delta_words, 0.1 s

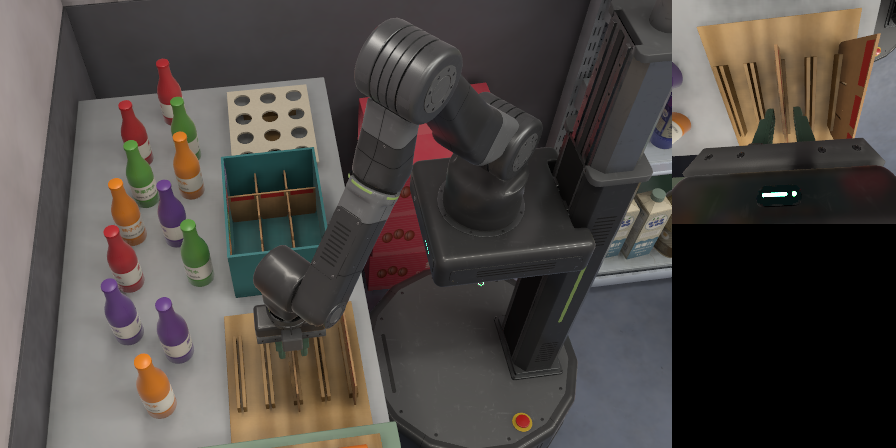R -79 1167 623, 0 100 0, 99 0 14, 26. Base. Camera 1238, 0 79 61, 100 0 0

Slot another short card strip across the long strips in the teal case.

R down 5 tipaway 0 B500500500
